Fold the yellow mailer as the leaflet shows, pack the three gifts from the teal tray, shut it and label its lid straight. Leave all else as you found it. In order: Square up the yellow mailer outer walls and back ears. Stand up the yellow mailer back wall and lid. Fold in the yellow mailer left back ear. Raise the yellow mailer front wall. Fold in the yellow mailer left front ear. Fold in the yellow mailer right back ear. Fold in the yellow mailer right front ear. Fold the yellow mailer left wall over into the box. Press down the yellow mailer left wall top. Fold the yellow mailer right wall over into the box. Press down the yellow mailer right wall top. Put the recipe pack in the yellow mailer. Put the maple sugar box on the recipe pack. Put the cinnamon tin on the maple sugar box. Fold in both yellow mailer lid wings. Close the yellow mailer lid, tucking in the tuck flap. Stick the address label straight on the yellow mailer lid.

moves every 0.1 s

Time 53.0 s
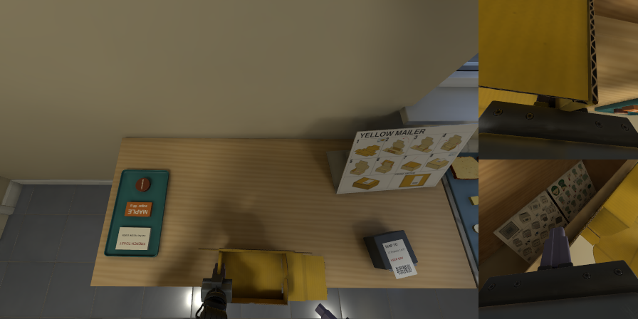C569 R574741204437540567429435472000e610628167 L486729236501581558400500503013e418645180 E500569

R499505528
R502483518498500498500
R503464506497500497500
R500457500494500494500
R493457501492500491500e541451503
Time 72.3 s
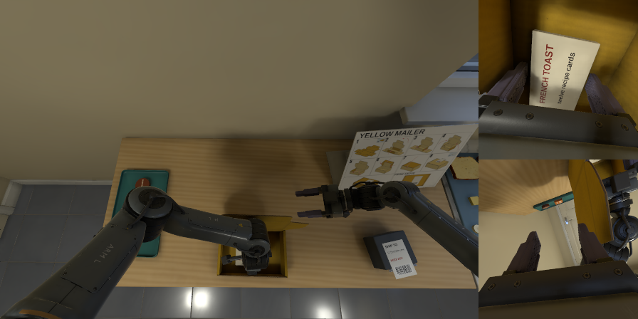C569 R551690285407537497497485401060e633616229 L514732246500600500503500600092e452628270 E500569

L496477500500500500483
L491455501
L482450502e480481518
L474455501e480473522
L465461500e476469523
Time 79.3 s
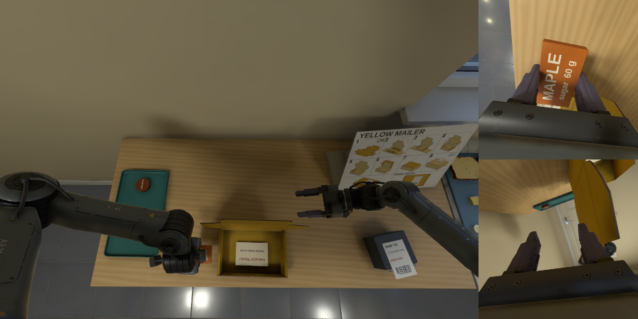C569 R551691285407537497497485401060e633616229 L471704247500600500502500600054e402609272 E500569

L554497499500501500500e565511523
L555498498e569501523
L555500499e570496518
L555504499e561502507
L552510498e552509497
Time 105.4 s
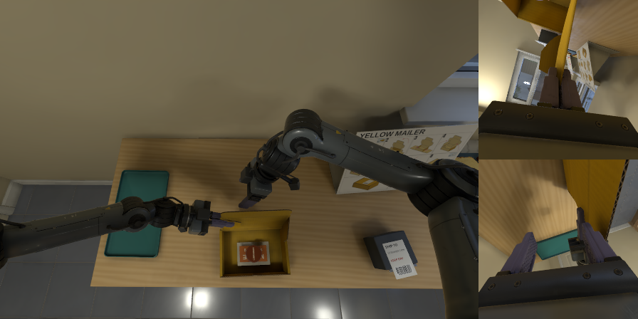C569 R505669289464592482497480402072e598604278 L498688271593537492503515599008e381612250 E500569

R497497477497500498500e500485507
R500499475496500500500e506489502
R499502475495500501500e504497499
R498507475494499501500e502505497
R498512475494499501500
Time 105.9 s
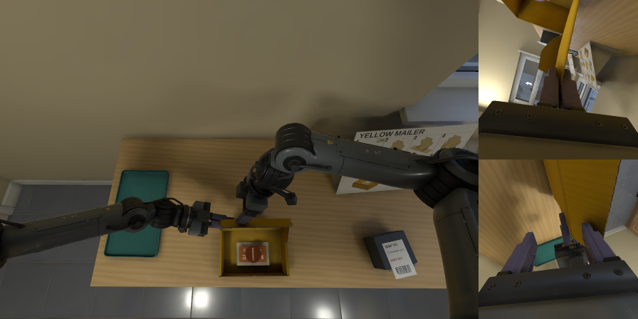C569 R504671278466591477497474403071e599600280 L498688270592537491505514599008e381611251 E500569

R498515477494500501500
R499518481494500501500
R499521485495500501500
R499518487497499501485
R499510490498499500500
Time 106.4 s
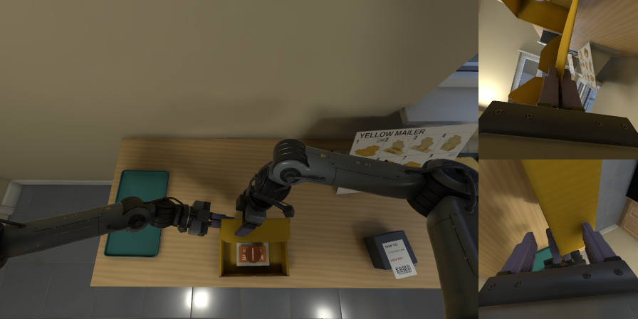C569 R504679270465589470497467406072e599606277 L498688270593537490504515599008e381612251 E500569

R500503492499500500500 L500499504499498501536
R500500493
R500500494
hold
L490496501
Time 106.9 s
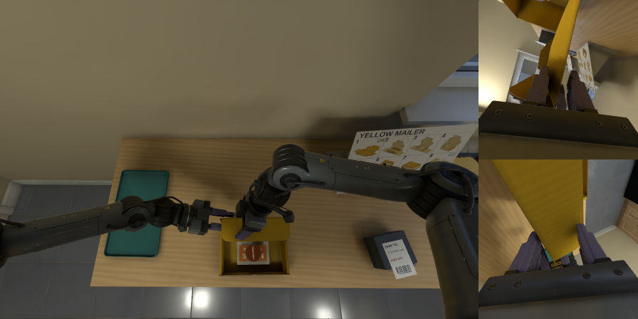C569 R504679267465588469497466406057e599607276 L498688271592537491503515599038e381611251 E500569

L472488502
L461492509499501501460
L465506516498503502460
L478522520497504503460
L489536520497505504500e521510523
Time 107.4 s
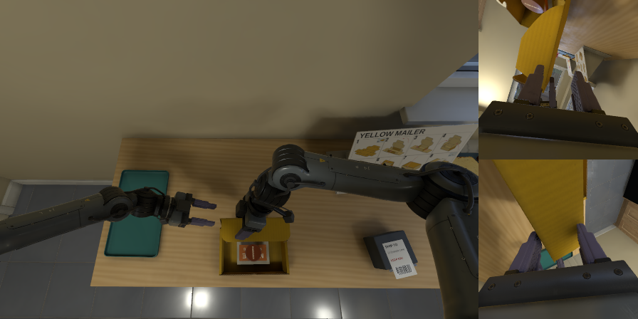C569 R504679266465588469497466406057e599607276 L483689277591540487506518598044e377606250 E500569

L501544515497506505500
L511546508497506506463
L519545499496506506500
L525542493496506506500
L529536489497505505500
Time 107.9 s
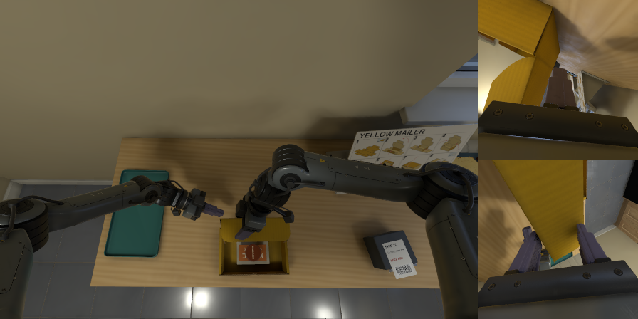C569 R504679266465588469497466406057e599607276 L489713280584547474515526595000e397618262 E500569

L530530485497505505500
L523522481498504504500
L512511480
L502504484
L500500492
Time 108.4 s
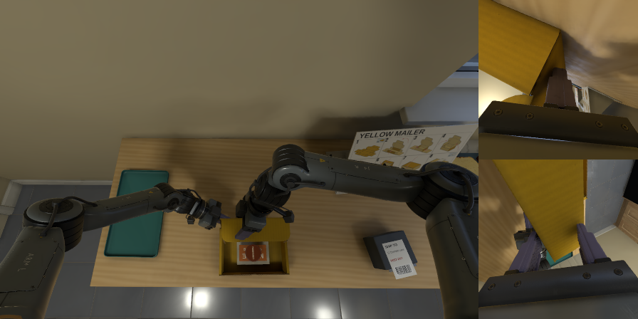C569 R504679267465588469497466406057e599607276 L499723272581550468519529594000e407625263 E500569

hold
hold
hold
R501507486507499500500
R501514471514498500500
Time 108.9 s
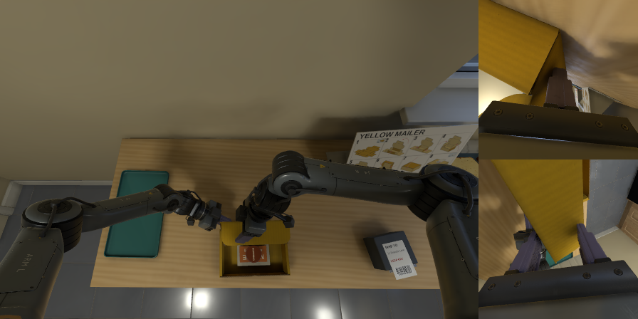C569 R504680265465590472498469405057e600608275 L499723271581550468519529594000e406625262 E500569

R502519465517497500500
R502521469517497500500
R502524472517498500500 L500501499
R501527475517499501500
R501529478516499501497e506521477 L500500499
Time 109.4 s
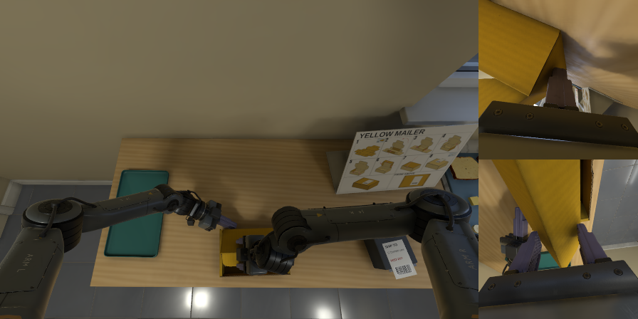C569 R504693247465594502502503400057e602619267 L499723270581550468519529594000e407625263 E500569

R501529483515500500508e507517479
R501528488513500500500e506512484
R501526491511500500500e500505495
R501523494510501500500
R501522496508501500500
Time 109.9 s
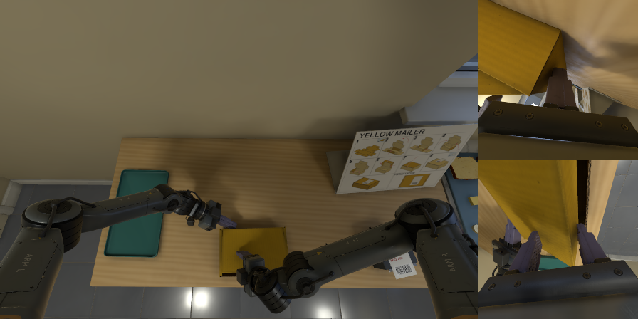C569 R504706240465591523502525403056e601624262 L499723270581550468519529594000e406625263 E500569

R500517497499500500490e498507493
R500509497489500500500e521516467
R501507495483500500500e521517465
R502509493481500499500e507512480
R502512491479500499500
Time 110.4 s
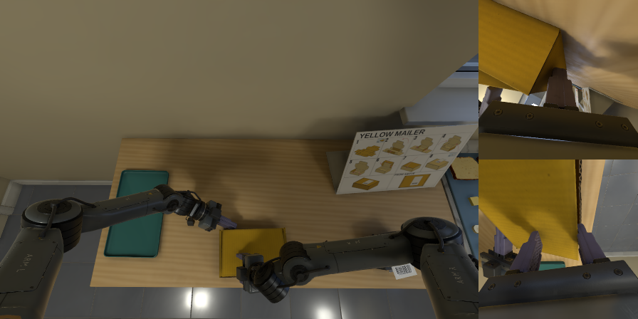C569 R504708238466593509503511401055e605629254 L499723270581550468519529594000e406625262 E500569

R502517490477501500500
R502519492480501500500
R502519495
R502516496489501500500
R500506498493501501510
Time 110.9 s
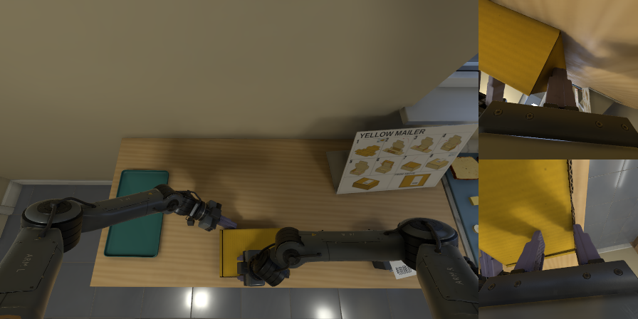C569 R505713236466594492503492400046e603630253 L499723270581550468519529594000e406625262 E500569

hold
R500503499
hold
hold
hold
hold
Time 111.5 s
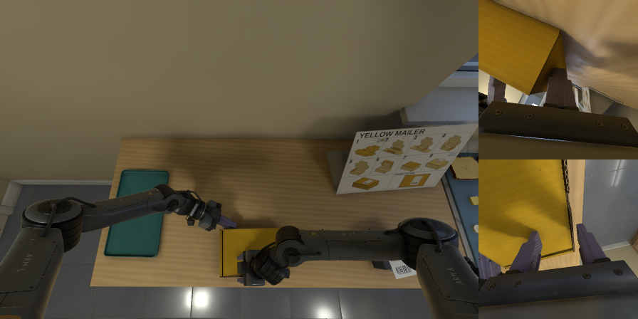C569 R505713235466593489502489401056e603630253 L499723270581550468519529594000e406625263 E500569

R513486501499500499470 L494491510
R527470501500500499500 L489482520500500501500e492483510
R538468501504500500500 L489479520502499505500
R545476499508499500500 L491481509504499508500
R549483496510499500500 L491483501505499510500
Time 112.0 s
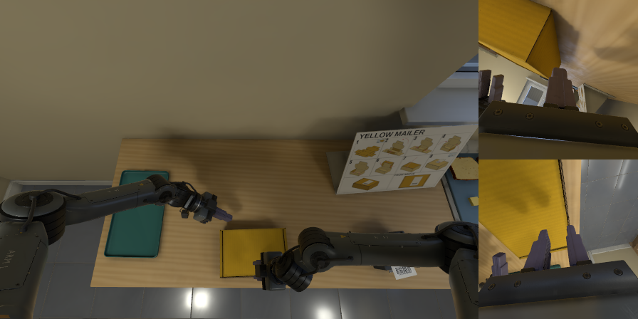C569 R520702235467594494503495400026e619621249 L495715277577556471516528595000e400617266 E500569

R550487497511499500500 L491483500506498511500
R551490497512499500500 L492483498506498511500
R552493496512499500500 L493483496505499511500
R553495496512499500500 L493483495505499511500
R553496497512499500500 L493484494506498511500
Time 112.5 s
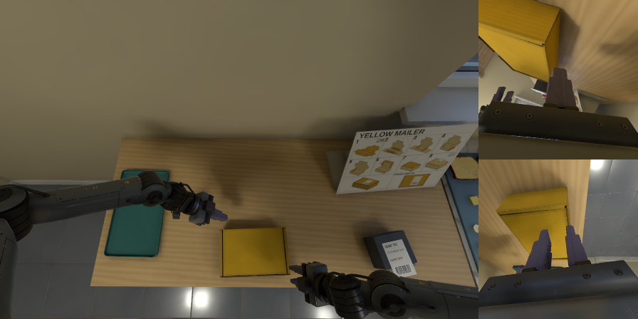C569 R548697233467593513505516401026e643598223 L490706276564574480508520598000e391607266 E500569

R552496496513499500500 L493485491506498511500
R553497496513499500500 L494485490505499511500
R553498496512500500500 L495486488505499511500e499488506
R552498495512500500500 L496487488506498511500
R552499494512499500500 L496488486506498511500
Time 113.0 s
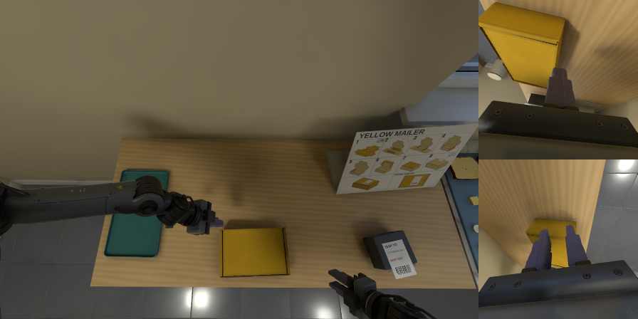C569 R577695230467588533506537407026e650576207 L487697270548587491501509600000e388600267 E500569

R552500494512499499500 L497489484505499511500
R552500494512499499500 L498491484505499512500
R551499494512499500500 L498493484505499511500
R552500492512500500500 L499496490503499506500
R551501492512500500500
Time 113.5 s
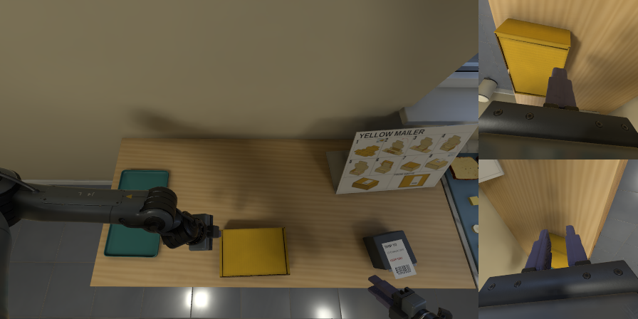C569 R606694227467579552508557418026e650569204 L486693262531595500498500600000e393600272 E500569

R550501493511499500500
R547500493510499499500
R529500496507500499500
L500500500
hold
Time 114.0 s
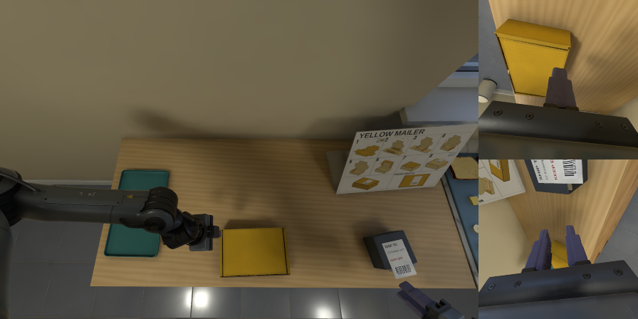C569 R625694224466571562510568428026e650575205 L486693262531595500498500600000e394600272 E500569

hold
B500499500
B500491500
B500477500
R503499500500500500500 B500461500
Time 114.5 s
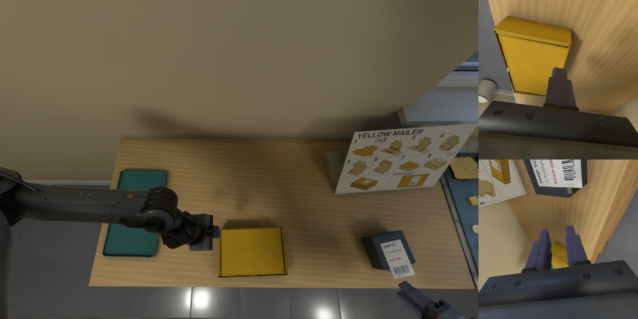C569 R624695224467571563509568428026e650575205 L485693262531595500498500600000e394600272 E500569

B500451500
B500447500
B500451500
B500461500
B500476500
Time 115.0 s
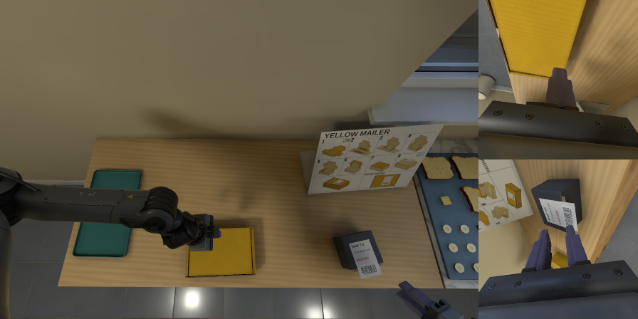C569 R625694224467571562509568428026e649575205 L486693262531595500498500600000e394600272 E500569

R498501500
hold
hold
hold
hold
